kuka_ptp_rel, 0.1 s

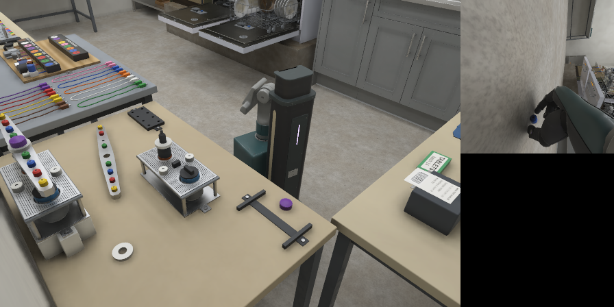R joints 57 26 -122 80 4 -76 78, 508 -200 14, 15 -69 -70, 98 22 -1, 14, tips 15 26 124, 15 67 125, 6 43 75, -9 40 66, -22 39 60. Torso joints 83. Base. Camera -913 699 1458, 70 -39 -60, -49 -87 -1

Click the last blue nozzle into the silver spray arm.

GRIP(9.8)
SET_thumb({thumb_x 0.1, thumb_y 4.9, thumb_z 0.0})
SET_index({index_x 1.3, index_y -4.7, index_z 0.1})
